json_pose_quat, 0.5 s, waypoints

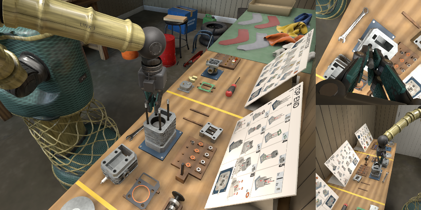R 672 -191 189, -1 -1 -100, 100 8 -1, 10. Base. Camera 877 -678 655, -27 70 -66, 94 33 -4
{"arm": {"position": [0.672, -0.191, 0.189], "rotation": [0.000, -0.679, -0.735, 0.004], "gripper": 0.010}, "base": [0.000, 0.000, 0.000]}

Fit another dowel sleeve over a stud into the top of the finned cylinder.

{"arm": {"position": [0.672, -0.191, 0.148], "rotation": [0.000, -0.679, -0.734, 0.003], "gripper": 0.008}}
